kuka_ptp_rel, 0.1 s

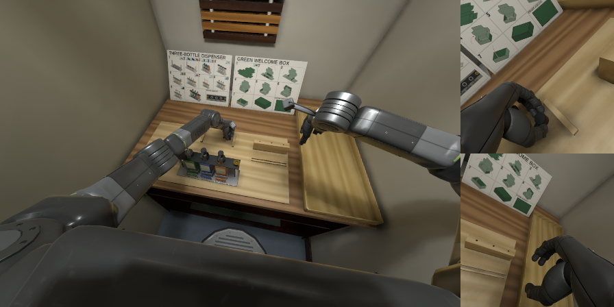R joints 77 48 -79 120 -135 94 -94, 464 -196 272, 1 0 -100, 95 -31 1, 40, tips 14 19 124, 24 74 125, 6 74 125, -10 40 66, -21 39 59. L joints 53 10 -52 39 53 -44 0, 633 101 31, -9 -11 -99, -94 34 5, 18, tips 15 -29 124, 24 -62 125, 6 -62 125, -10 -40 66, -21 -39 60. Torso joints 369. Base. Camera 66 10 690, 56 8 -82, 15 -99 0

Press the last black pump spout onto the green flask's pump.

R: GRIP(39.9)
L: PTP_REL {A1 0.07, A2 0.79, A3 -0.02, A4 2.03, A5 -0.55, A6 -1.19, A7 1.28}
L: GRIP(2.1)
L: SET_thumb({thumb_x -0.5, thumb_y 1.1, thumb_z -0.1})
